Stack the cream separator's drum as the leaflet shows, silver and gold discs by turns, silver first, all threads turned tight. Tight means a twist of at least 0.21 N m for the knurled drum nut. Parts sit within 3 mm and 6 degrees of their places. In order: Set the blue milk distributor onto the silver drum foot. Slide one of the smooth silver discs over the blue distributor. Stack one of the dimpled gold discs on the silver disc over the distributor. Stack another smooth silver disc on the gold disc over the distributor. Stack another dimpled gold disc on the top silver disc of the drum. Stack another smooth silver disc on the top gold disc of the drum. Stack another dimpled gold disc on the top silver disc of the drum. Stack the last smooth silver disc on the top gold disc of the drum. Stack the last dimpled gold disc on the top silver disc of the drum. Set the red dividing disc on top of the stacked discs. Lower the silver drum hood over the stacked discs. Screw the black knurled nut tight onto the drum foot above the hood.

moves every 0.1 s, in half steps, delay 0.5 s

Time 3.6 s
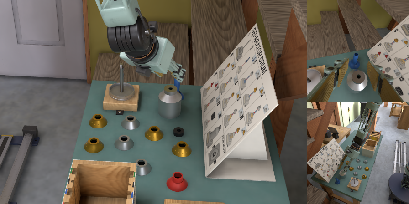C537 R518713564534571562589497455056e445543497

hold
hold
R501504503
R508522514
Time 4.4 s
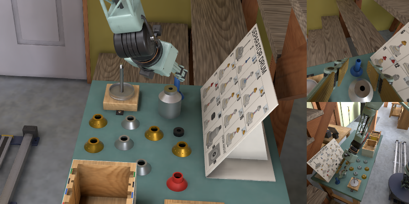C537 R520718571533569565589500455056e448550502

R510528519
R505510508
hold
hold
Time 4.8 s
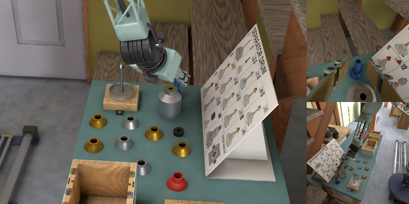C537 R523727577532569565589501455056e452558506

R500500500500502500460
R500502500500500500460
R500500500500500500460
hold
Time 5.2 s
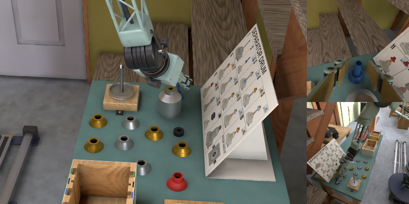C537 R525732581532569565589500455056e455565510

R500500500500500500460
R500500500500500500470
hold
hold
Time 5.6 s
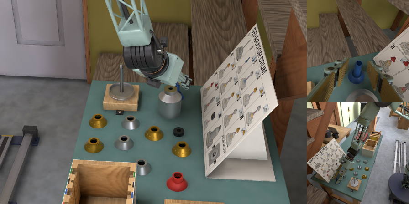C537 R525732581533569565589500455051e455565510

hold
hold
R496472499
R492442499
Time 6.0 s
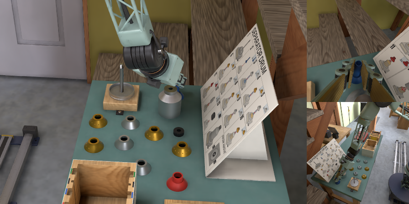C537 R525732581533569565589500455018e455565510

R476418496498504499500
R462412494497508501500
R444410490499510502500
R436418487499508502500
R428426487499508502500
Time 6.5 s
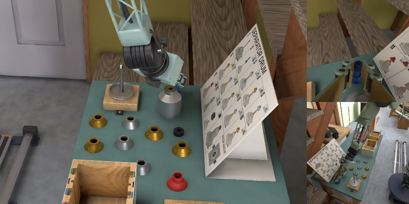C537 R525730581533569565589500454018e454563510

R422432486499508502500
R414442486499510502500
R410454484499510502500
R409472486500508500500
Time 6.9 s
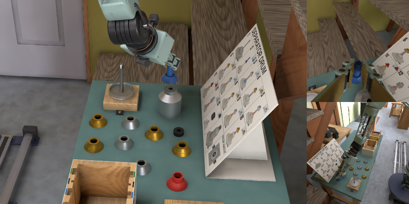C537 R517711579537569562586499449018e442545509

R414488486499506502500
R434502489501504503500
R456508492
R480510497
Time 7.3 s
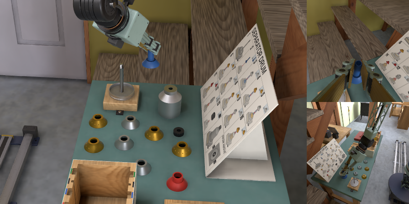C537 R500697576542569559582499443018e427528508

hold
R498500499499500502500
hold
hold
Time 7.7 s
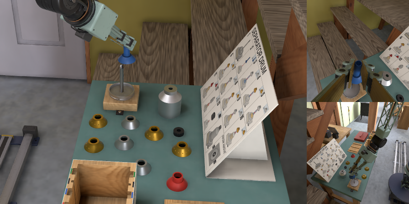C537 R482692572546568556578499438018e417520511

R501514503
R499526502
R502532501
R500530500
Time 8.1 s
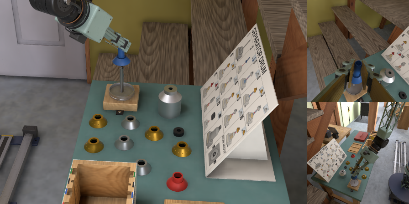C537 R480693572545569557578500438018e417520511

R500536500
R500544500
R500556500
R500566500
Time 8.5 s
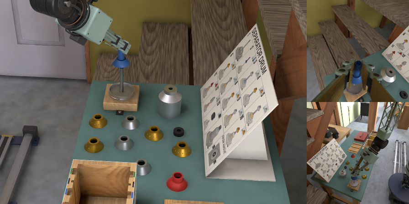C537 R480696572545569556578500438018e419522512

R500568500
R500562500
R500548500
R500532500
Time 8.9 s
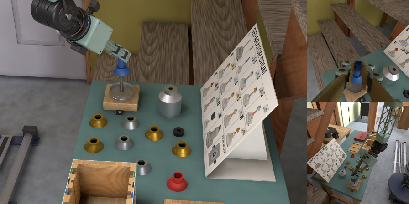C537 R480704572545569557578500438018e425529515

R498514499
hold
hold
hold
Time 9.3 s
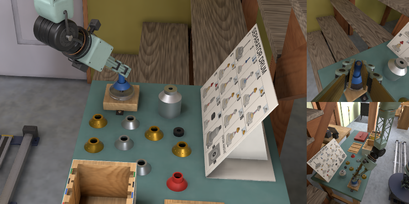C537 R480719572545569557578500438018e434542520

R500500500500500500538
hold
hold
hold
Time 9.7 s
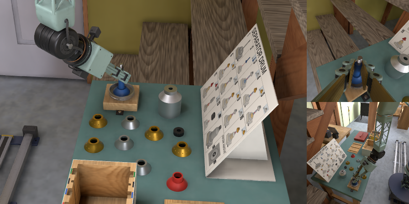C537 R480723572545569557578500438018e437546522

hold
hold
hold
hold
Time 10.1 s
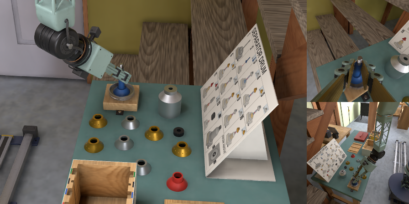C537 R480723572545569557578500438027e437546522

R487478483
R478456462500502500500
R481450436497514501500
R493468419497528503500
R509494412497534503500
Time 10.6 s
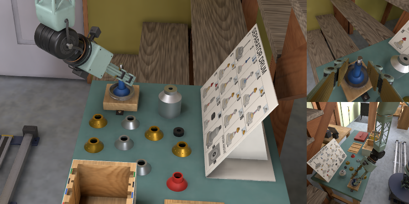C537 R480723572545569557578500438056e437546522

R523520413497538503500
R534544425496538505500
R533552438494534504500
R527550461495526502500
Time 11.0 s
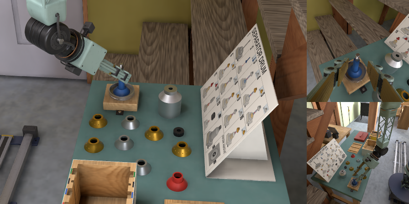C537 R476715564547569554575500434056e433539517

R517538483496518501500
R508520495
R504508499
hold
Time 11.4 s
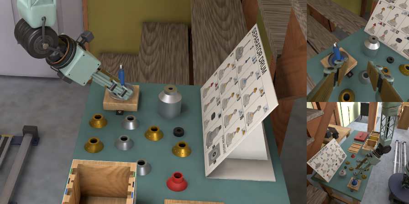C537 R480718546557572540556501417056e435539514

hold
hold
R506516502
R513532505
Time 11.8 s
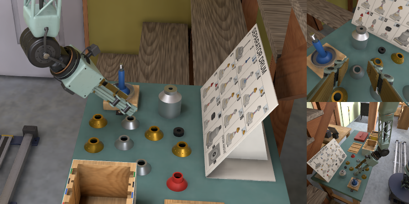C537 R484726541560573531545501411056e439546517

R516542508
R512538507
R509530505
R508520503
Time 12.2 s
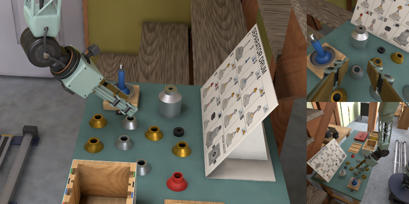C537 R484726541561573530545500411056e439546518

R502508501
hold
hold
R500500500500500500460
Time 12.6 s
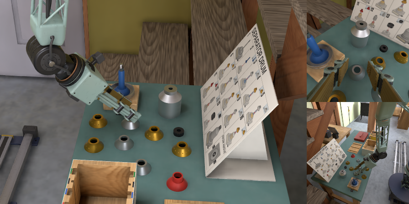C537 R487734542561573530545500411056e443554521

R500500500500500500460
R500500500500500500460
R500500500500500500460
R500500500500500500460
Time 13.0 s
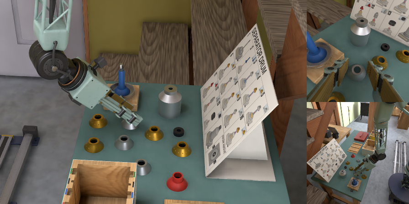C537 R488737542561573530545500411056e445557521

R500500500500500500490
R500500500500500500490
R500500500500500500490
hold
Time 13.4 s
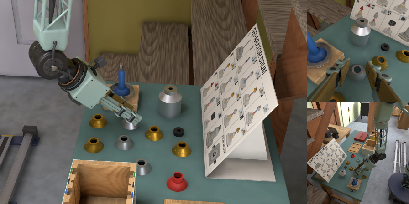C537 R488737542561573530545500411042e445557521

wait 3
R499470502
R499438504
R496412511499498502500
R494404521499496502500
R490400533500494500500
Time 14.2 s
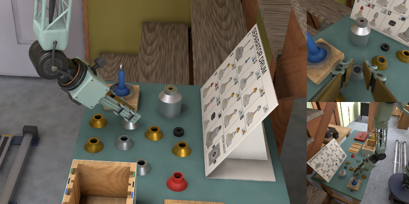C537 R488737542561573530545500411030e445557521

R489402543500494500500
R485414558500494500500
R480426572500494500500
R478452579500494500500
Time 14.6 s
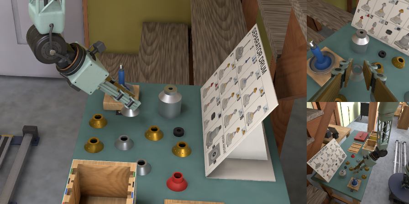C537 R488723544561573531546500411032e438545519

R477476581
R482494566503496499500
R486504544
R495504519
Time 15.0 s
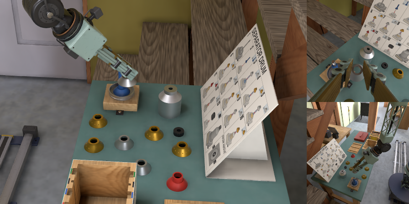C537 R484702555559574533549499413030e420525517

R498502506
hold
hold
R502524501
